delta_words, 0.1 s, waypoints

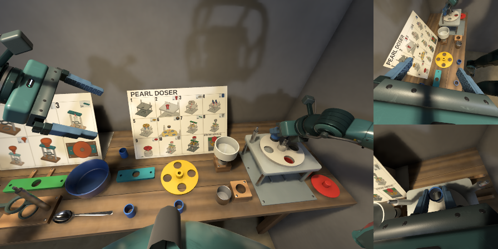R 351 410 420, -6 75 65, 100 0 10, 32. L -210 207 275, 66 67 34, 15 32 -93, 110. Base. Camera 578, 0 67 74, 100 0 0

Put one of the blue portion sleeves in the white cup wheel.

R right 1 down 11 near 1 ccw 1 close 10
